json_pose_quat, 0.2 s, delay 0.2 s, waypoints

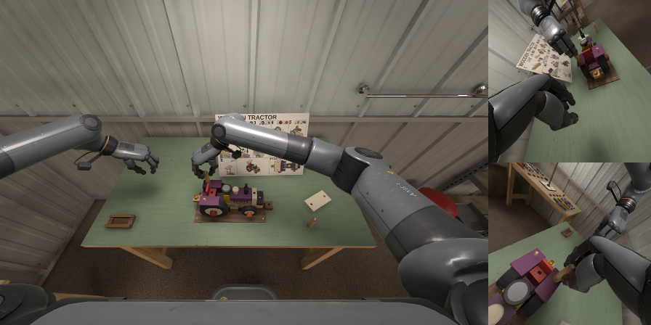R 509 142 1007, -4 4 -100, -23 97 5, 11, tips 16 33 123, 25 64 125, 6 56 124, -14 43 56. L 520 366 1013, 1 -1 -100, -34 94 -1, 15, tips 17 -31 124, 25 -63 124, 6 -62 124, -13 -40 67. Base. Head 0 50. Camera 127 0 1528, 64 0 -77, 0 -100 0
{"right": {"position": [0.509, 0.142, 1.007], "rotation": [0.018, 0.117, -0.993, -0.022], "gripper": 0.011, "thumb": [0.016, 0.033, 0.123], "index": [0.025, 0.064, 0.125], "middle": [0.006, 0.056, 0.124], "ring": [-0.014, 0.043, 0.056]}, "left": {"position": [0.520, 0.366, 1.013], "rotation": [0.003, -0.172, 0.985, -0.004], "gripper": 0.015, "thumb": [0.017, -0.031, 0.124], "index": [0.025, -0.063, 0.124], "middle": [0.006, -0.062, 0.124], "ring": [-0.013, -0.040, 0.067]}, "base": [0.000, 0.000, 0.000], "head": [0.002, 0.873]}

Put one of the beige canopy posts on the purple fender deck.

{"right": {"position": [0.508, 0.142, 1.006], "rotation": [0.018, 0.117, -0.993, -0.021], "gripper": 0.023, "thumb": [0.016, 0.027, 0.123], "index": [0.025, 0.067, 0.125], "middle": [0.006, 0.068, 0.124], "ring": [-0.014, 0.041, 0.061]}, "left": {"position": [0.521, 0.365, 1.013], "rotation": [-0.001, -0.166, 0.986, -0.003], "gripper": 0.016, "thumb": [0.017, -0.030, 0.124]}, "base": [-0.001, 0.000, 0.000], "head": [0.002, 0.886]}
